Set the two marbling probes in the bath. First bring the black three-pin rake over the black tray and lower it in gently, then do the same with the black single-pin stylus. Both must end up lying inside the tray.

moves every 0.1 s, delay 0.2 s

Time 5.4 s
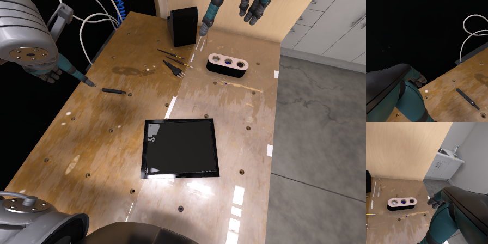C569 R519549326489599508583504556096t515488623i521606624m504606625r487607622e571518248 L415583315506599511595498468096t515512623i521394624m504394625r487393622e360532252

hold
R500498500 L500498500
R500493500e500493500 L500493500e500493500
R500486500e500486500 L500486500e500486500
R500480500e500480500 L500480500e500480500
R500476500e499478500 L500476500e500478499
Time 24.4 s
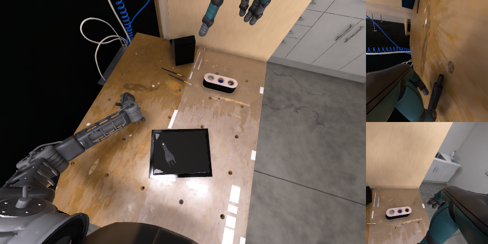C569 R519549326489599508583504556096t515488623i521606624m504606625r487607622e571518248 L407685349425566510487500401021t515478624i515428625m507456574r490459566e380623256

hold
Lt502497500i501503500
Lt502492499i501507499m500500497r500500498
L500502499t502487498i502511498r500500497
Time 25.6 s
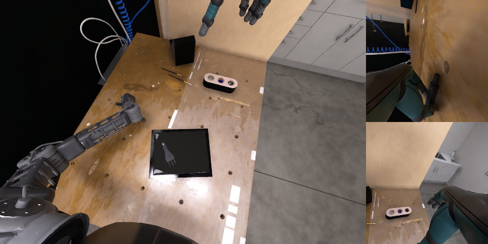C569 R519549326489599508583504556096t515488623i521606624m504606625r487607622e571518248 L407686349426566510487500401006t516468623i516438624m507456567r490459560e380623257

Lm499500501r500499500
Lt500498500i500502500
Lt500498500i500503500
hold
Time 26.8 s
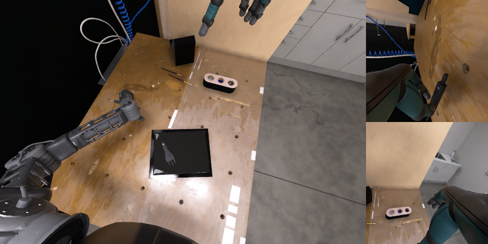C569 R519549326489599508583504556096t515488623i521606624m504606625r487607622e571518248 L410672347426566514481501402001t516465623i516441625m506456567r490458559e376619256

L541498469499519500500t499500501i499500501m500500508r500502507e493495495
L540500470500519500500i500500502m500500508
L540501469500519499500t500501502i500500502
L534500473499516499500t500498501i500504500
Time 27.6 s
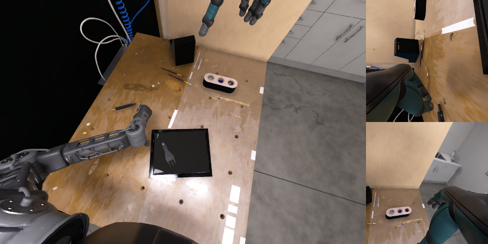C569 R519549326489599508583504556096t515488623i521606624m504606625r487607622e571518248 L438669327440567544441500419000t515461624i517447625m506456574r490460566e371616251

L499500501500499500500t500497499i500504499m500500499
L497500504500496500500t500503499i499498500
L494500507500492500500t500512500i499488500
L490500512500487500500t500517500i498482500m500500501
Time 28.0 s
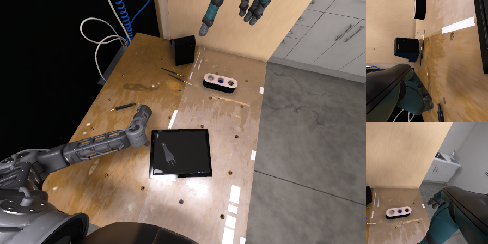C569 R519549326489599508583504556096t515488623i521606624m504606625r487607622e571518248 L438669328439566544442500419000t515460624i516448625m506456574r490460566e371617251

L487500515500483500500i499484500m500500501
L485499517500481500500
L485500516500481501500i500496500
L485500516500482501500
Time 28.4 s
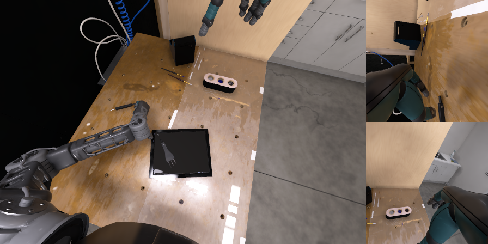C569 R519549326489599508583504556096t515488623i521606624m504606625r487607622e571518248 L433669332432567531459500409017t515476624i515431625m506456575r490460566e375621252

L485500516500482500500t500501500
L484500517501481500500
L485500517501481500500
L485500517500481500500
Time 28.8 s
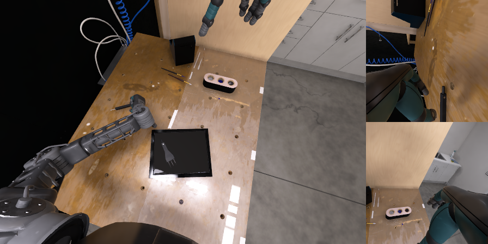C569 R519549326489599508583504556096t515488623i521606624m504606625r487607622e571518248 L426669338426567511485500401020t515477624i515429625m506456575r490460566e383626256

L484500516500482501500
L484500516500482501500
L486500515500483500500
L488500512500486500500
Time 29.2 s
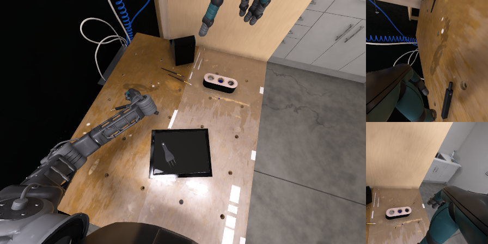C569 R519549326489599508583504556096t515488623i521606624m504606625r487607622e571518248 L420670344426566491512500401020t515478624i515429625m506456575r490460566e391629260

L491500508500491500500
L495500504500495500500
hold
hold
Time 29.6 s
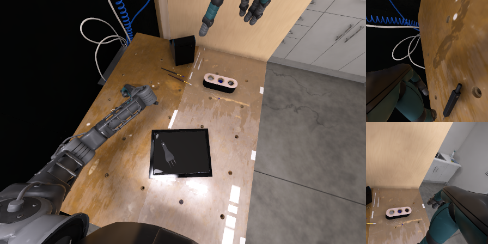C569 R519549326489599508583504556096t515488623i521606624m504606625r487607622e571518248 L415670348429566478529500404020t515478624i515429625m506456575r490460566e398629265

hold
L493510498e493498498
L485520496
L481527494
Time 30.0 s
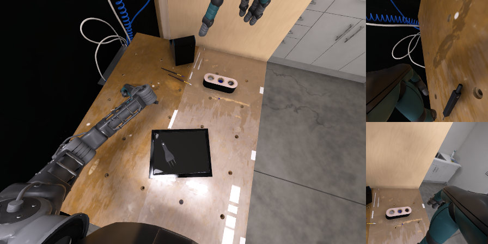C569 R519549326489599508583504556096t515488623i521606624m504606625r487607622e571518248 L415670348429567477530500405020t515478624i515429625m506456575r490460566e399629266

L483529494
L490526497
L495521499
L500515500
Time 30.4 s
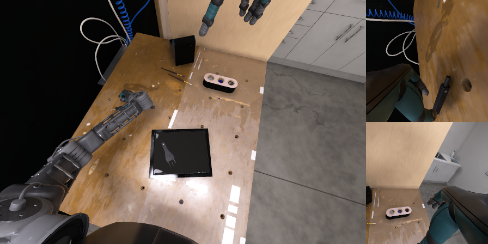C569 R519549326489599508583504556096t515488623i521606624m504606625r487607622e571518248 L408681346429566477530499405020t515478624i515429625m506456575r490460566e395630263

L501511500500501500500
L501506500
hold
hold
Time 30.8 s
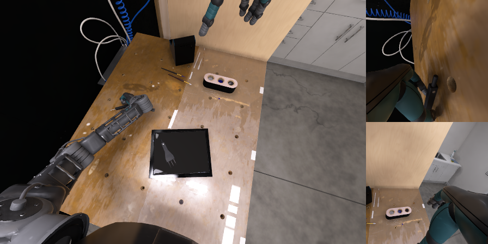C569 R519549326489599508583504556096t515488623i521606624m504606625r487607622e571518248 L408686346428566478530500405020t514478624i515430625m506456575r490460566e397631262

L500500499t501495500i500504500
L500499499
L500498499t501495500i500505500
Lt501496500i501505500
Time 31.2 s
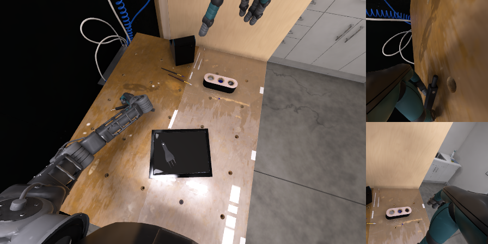C569 R519549326489599508583504556096t515488623i521606624m504606625r487607622e571518248 L408686346428566478529500404018t514476624i515431625m506456574r490460566e397631262

Lt500496500i500505500
Lt500496500i500505500
Lt500496500i500505500
Lt500496500i500505500
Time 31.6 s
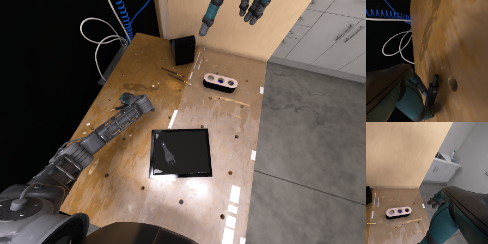C569 R519549326489599508583504556096t515488623i521606624m504606625r487607622e571518248 L408686346428566478529500404009t515471624i515437625m506456574r490460566e396631261

Lt500496500i501505500
Lt500496500i501505500
Lt500499499i500503499
Lt501494498i501506497m500500498r500499499
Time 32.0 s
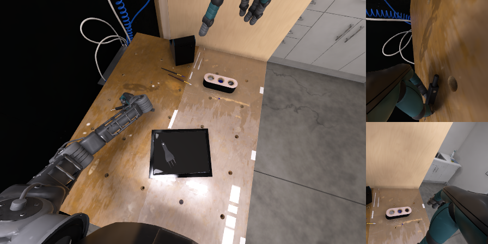C569 R519549326489599508583504556096t515488623i521606624m504606625r487607622e571518248 L408686346428566478529500404003t515467625i516441626m506456575r490460566e396631261

L500499500t501490497i501510496m500500497r500500497
L500489500t502488496i502510496
L501477499t501489497m500500497r500500497
L507466496500503500500m500500497r500500497
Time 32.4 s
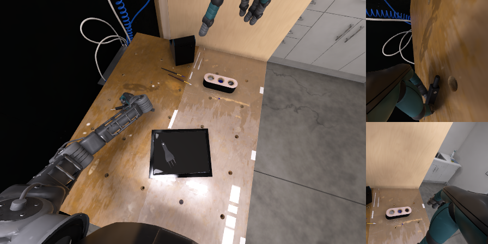C569 R519549326489599508583504556096t515488623i521606624m504606625r487607622e571518248 L408685346428566478529500404002t515467624i516443625m506456572r490460564e396631261

L514462490500507500500m500500497
L526471481500513500500m500500497r500500497
L535485475500517500500e487498490
L541496471499519500500i501510497m500500497r500499497e490499489
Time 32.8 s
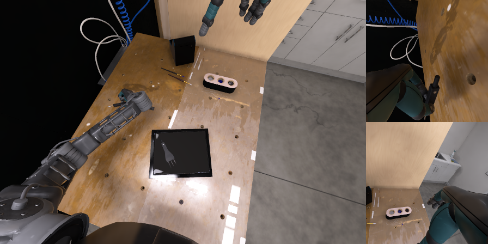C569 R519549326489599508583504556096t515488623i521606624m504606625r487607622e571518248 L412671343427567483523500403002t515466624i516443625m506456569r490460561e392629261

L541499471499520500500
L540500471500520500500m500500497r500499498
L539500471500520500500
L540500471499520499500m500500497r500499499
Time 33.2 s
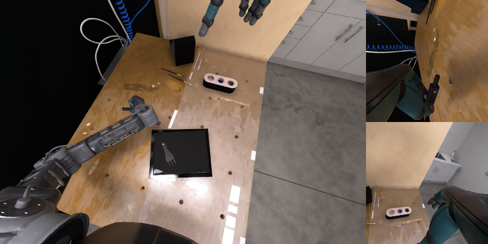C569 R519550326489599508583504556096t515488623i521606624m504606625r487607622e571518248 L429670332425566504494500400002t515466624i516443625m506456566r490459558e387629256

L540500471499520499500
L539500471500520500500e499502496
L539500471500520500500t502489497m500499499r500499499e500502498
L539500472500520499500e502503498
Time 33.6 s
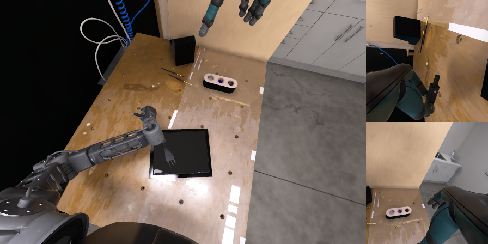C569 R519550326489599508583504556096t515488623i521606624m504606625r487607622e571518248 L445669321430567525466499406002t515466624i516443625m506456563r490458557e386630252

L539499472499520499500e504503497
L538500472499519500500e505504497
L538500472500520500500e506504498
L539500472500520499500e506504499
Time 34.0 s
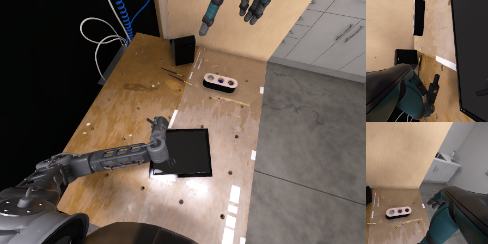C569 R519549326489599508583504556096t515488623i521606624m504606625r487607622e571518248 L462669310440567544440499420002t515466624i516443625m506455562r490457556e387631251

L538499472499520499500
L538499473500520499500
L538500473500520499500
L538500472499520500500
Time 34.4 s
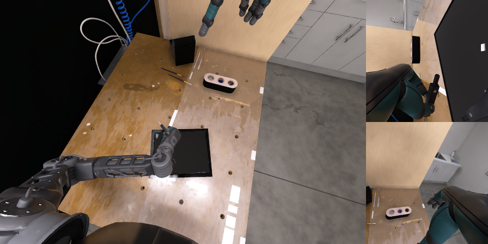C569 R519550326489599508583504556096t515488623i521606624m504606625r487607622e571518248 L479669299455567559420499440002t515466624i516443625m506455562r490457556e390633250

L538500473499520500500
L538500473500520499500e511503507
L538500473500520499500
L537503474500520499500
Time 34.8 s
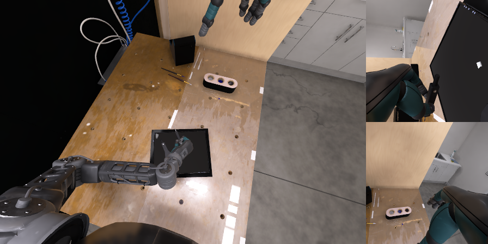C569 R519550326489599508583504556096t515488623i521606624m504606625r487607622e571518248 L496669288474567569406499465002t515466624i516443625m506455562r490457556e394635250

L534507476499519499500
L524513482499514500500
L514517490499508500500
L505513496
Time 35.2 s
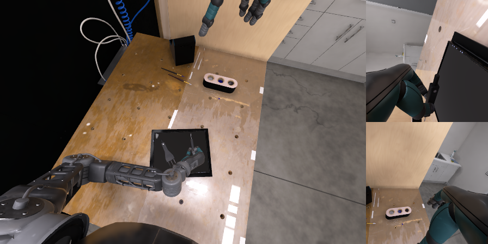C569 R519550326489599508583504556096t515488623i521606624m504606625r487607622e571518248 L511671278494567574400500492002t515466624i516443625m506455562r490457556e400637253

hold
L500501500
hold
hold
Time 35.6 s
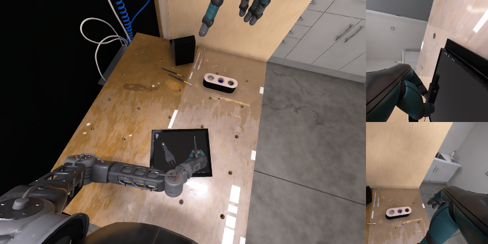C569 R519550326489599508583504556096t515488623i521606624m504606625r487607622e571518248 L514675277497568573400500496002t515466624i516443625m506455562r490457556e401637253

L500504500
L500508500
L500510500
L500510500
